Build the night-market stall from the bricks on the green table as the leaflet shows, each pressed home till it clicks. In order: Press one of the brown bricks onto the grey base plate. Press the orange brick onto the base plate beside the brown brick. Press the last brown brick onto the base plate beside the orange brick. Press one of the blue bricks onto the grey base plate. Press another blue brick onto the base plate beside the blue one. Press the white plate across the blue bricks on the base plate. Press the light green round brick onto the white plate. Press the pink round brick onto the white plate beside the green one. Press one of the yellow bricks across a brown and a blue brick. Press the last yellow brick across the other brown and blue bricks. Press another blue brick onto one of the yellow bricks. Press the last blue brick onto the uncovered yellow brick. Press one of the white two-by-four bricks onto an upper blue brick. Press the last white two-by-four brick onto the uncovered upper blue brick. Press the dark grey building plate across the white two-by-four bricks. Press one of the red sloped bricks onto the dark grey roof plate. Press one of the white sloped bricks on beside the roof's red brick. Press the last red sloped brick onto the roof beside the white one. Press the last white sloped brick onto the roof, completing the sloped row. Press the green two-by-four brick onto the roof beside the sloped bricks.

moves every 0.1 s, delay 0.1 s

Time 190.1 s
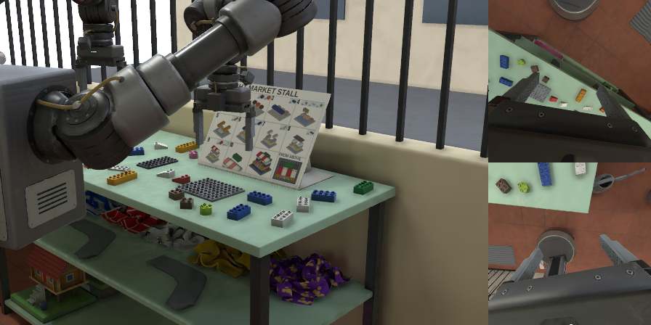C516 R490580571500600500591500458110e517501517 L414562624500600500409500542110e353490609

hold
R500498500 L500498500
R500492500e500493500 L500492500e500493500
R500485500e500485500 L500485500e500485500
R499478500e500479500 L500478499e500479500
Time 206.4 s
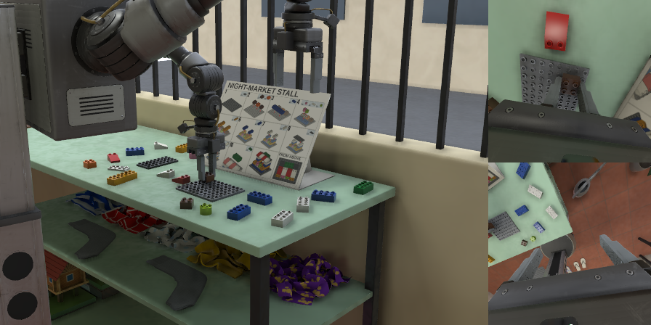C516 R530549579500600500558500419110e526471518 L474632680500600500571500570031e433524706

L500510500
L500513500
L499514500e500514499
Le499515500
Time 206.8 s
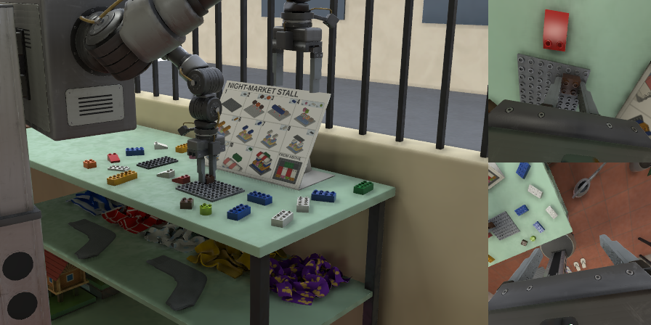C516 R529549579500600500558500419110e526470518 L474634680501600500571499570031e433527706

L499513500
L499506500
L499500500e499504501
L499499500e499503501
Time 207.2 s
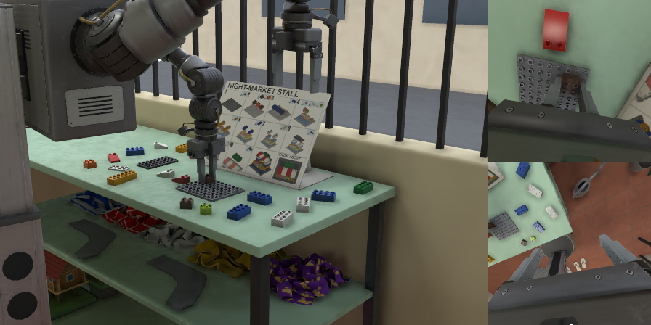C516 R530549579500600500558500419110e526471518 L474634680501600500571499570031e433527706

Le499502501
hold
hold
hold
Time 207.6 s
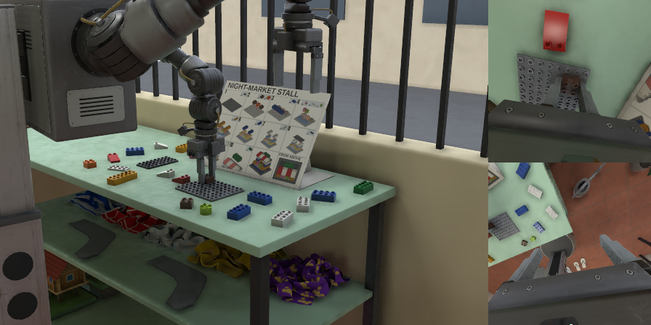C516 R530549579500600500558500419110e526471518 L474634680500600500571500570031e432528707

hold
L500499500
L500499500500500500513
hold
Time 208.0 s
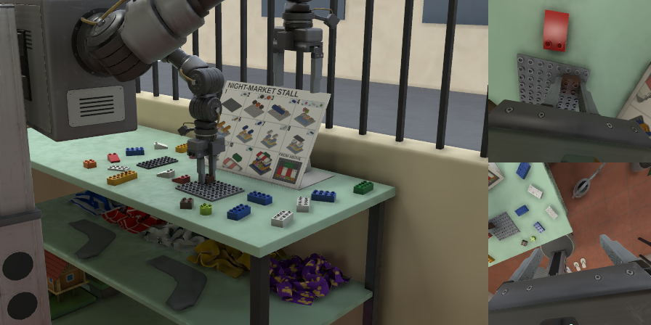C516 R530549579500600500558500419110e526471518 L474634680500600500571500570031e432528707

hold
hold
L500494500
L499484500
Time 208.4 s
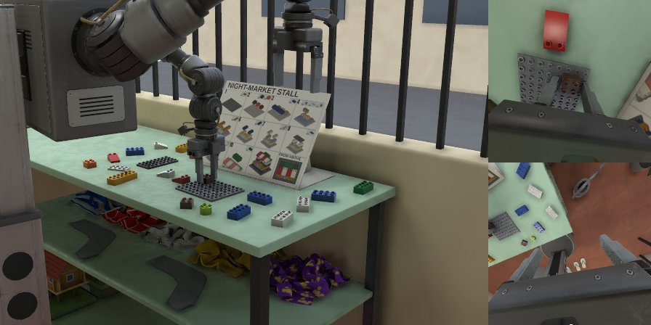C516 R530549579500600500558500419110e526471518 L474633680500600500571500570044e432527707

L492477503
L481476509500499500500
L467480516500498500500
L455487521500498500500e461485526
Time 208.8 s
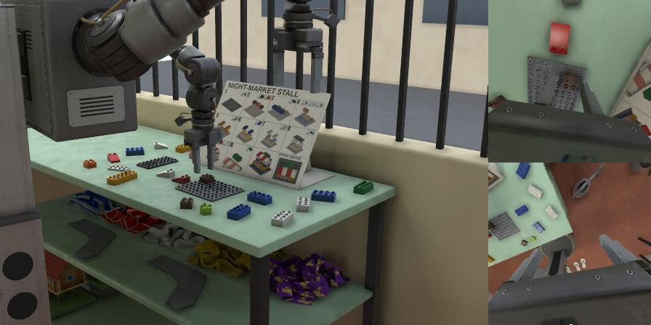C516 R530549579500600500558500419110e526471518 L469624683500600500571500571044e424521713

L448493524500497500500
L446497525500497500500
L446500525499497501500
L446500525499497501500
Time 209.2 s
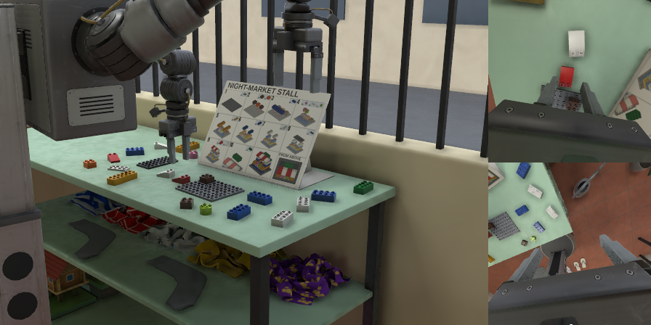C516 R530549579500600500558500419110e526471518 L450621692501600500568499573044e409518722

L447500525500497501500e439507517
L446501526
L446501526500498500500
L446501525500497500500
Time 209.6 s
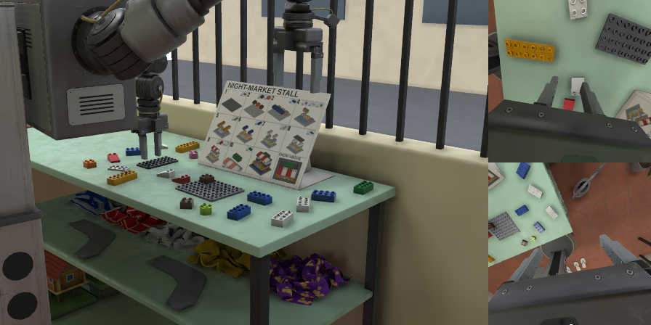C516 R530549579500600500558500419110e526470518 L427621703500600500565500576044e382520729

L446500524500497500500
L446500524500497500500e431507491
L446501526500497500500
L446502526501497501500
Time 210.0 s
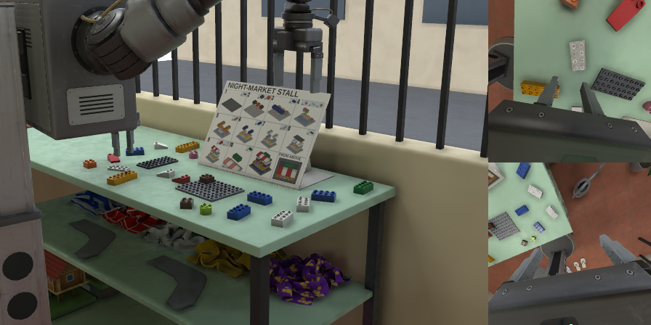C516 R530549579500600500558500419110e526471518 L401622714501600499561500579044e346522727

L447503525501497501500
L450504523500497500500
L460507519500498500500
L474511513
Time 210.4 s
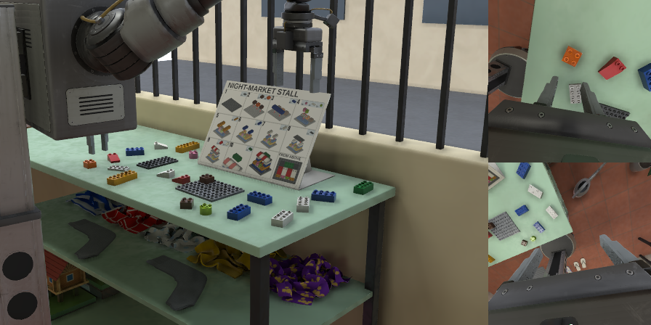C516 R530549579500600500558500419110e526471518 L379623725501600499558500581044e325524718

L487510507
L495505502
L500501500
hold
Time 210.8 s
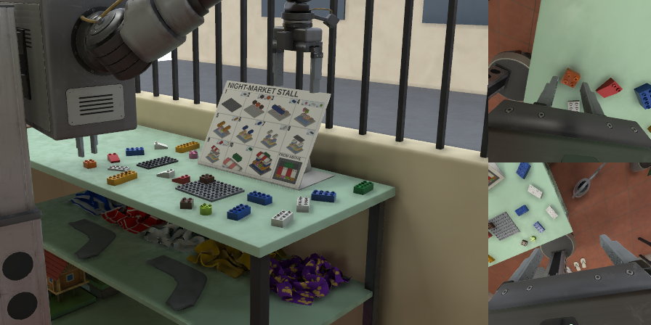C516 R530549579500600500558500419110e526470518 L374626727500600500558500582044e324524717

hold
hold
L501503500500509500500
L502506501500517500500
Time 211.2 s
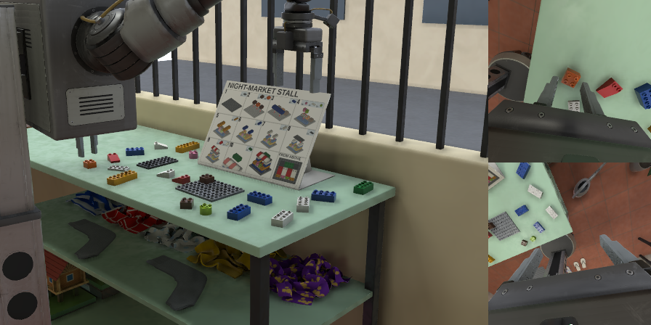C516 R530549579500600500558500419110e526470518 L374626727500600500558500582044e324524717

L502508501500518500500
L502508501500514500500
L501512500500508500500
L501515500
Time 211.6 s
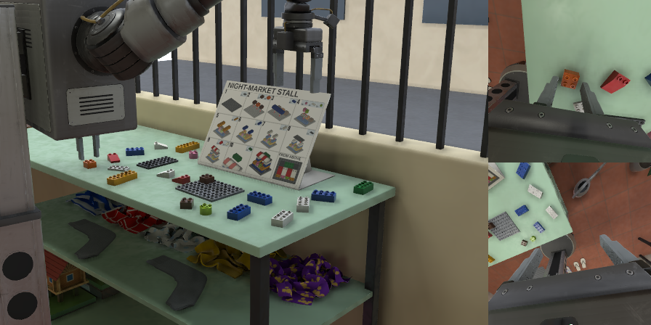C516 R530549579500600500558500419110e526470518 L375630727500600500575500566044e326525719

L500513500
L499508500
L500503500
hold
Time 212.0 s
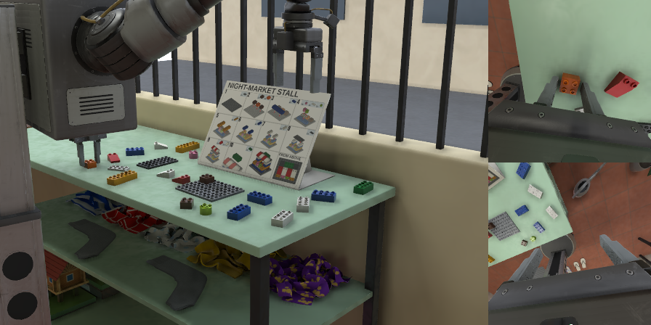C516 R530549579500600500558500419110e526470518 L375635728500600500577500564044e329526720

hold
hold
L500500500500500500460
L500500500500500500460
L500500499500500500460
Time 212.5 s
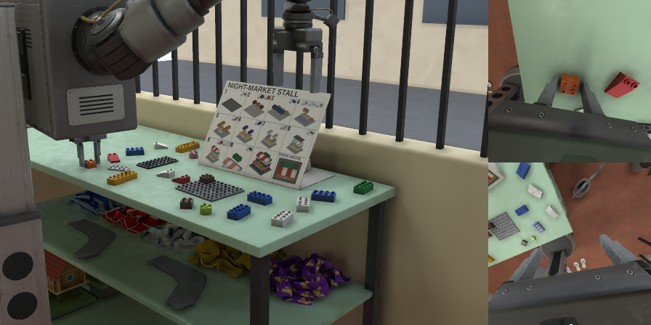C516 R530549579500600500558500419110e526470518 L375635728500600500577500564043e329526720

L500500499500500500465
hold
hold
L501494499
L504485498
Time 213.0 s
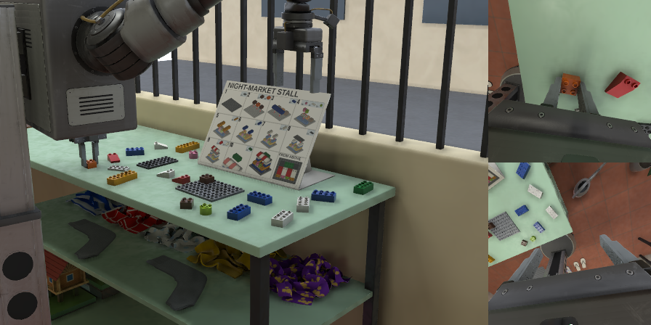C516 R530549579500600500558500419110e526470518 L375635727500600500577500564031e329526720

L514476493
L528472485500499500500
L541473479
L548477475500499501500
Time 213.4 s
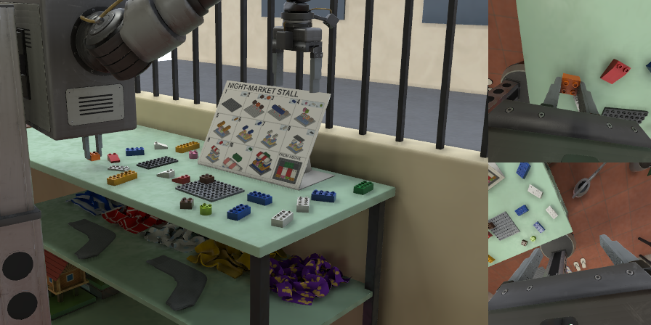C516 R530549579500600500558500419110e526470518 L383625723501600500576499565031e333524722

L551480474
Re500501500 L552483473500499500500e556492516
L551485473e560491513
L552485473499498500500e561492509
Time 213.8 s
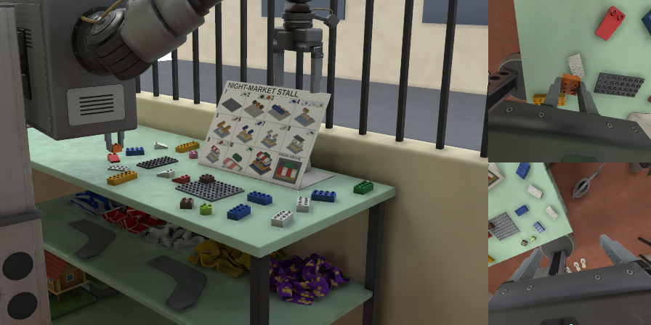C516 R530549579500600500558500419110e526471518 L402617713500600501575500566031e350522727

L552485473e562491504
L552485473e562490500
L552485472500499500500e564486495
L551485472e563480490
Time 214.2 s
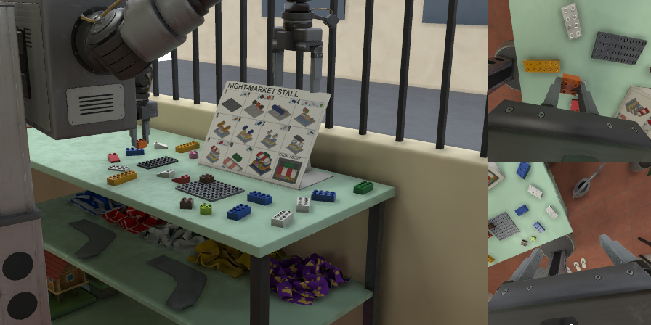C516 R530549579500600500558500419110e526471518 L427610701500600500574500567031e383517729

L552485473500499499500e559480486
L552485473500499499500e556486482
L552485473500499500500e554489479
L551487473500499500500e552486475
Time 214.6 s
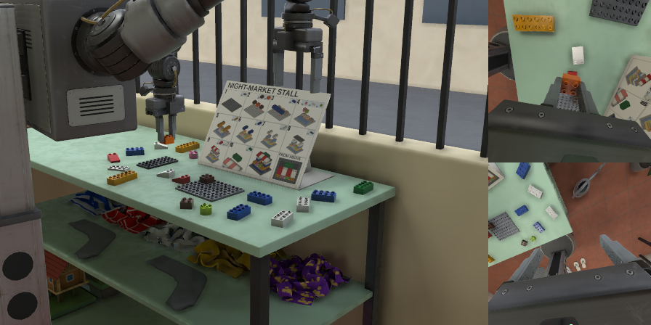C516 R530549579500600500558500419110e526471518 L446605690500600500573500568031e402511724

L551492473e550485471
L550499474500499499500e547492470
L545511477e542505471
L539524480500499499500e536519475
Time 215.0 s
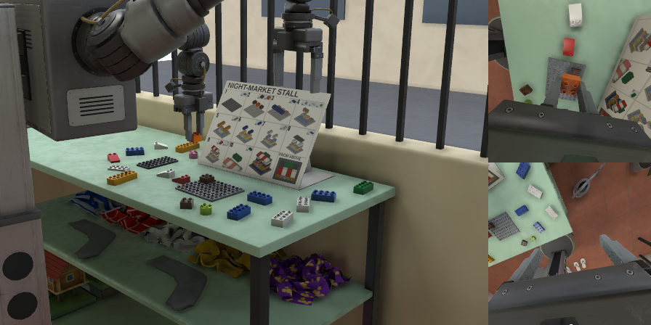C516 R530549579500600500558500419110e526471518 L468602679500600500572500569031e424506712

L529537485500499499500e528529480
L519546491e519538486
L510545495e512538491
L503537499
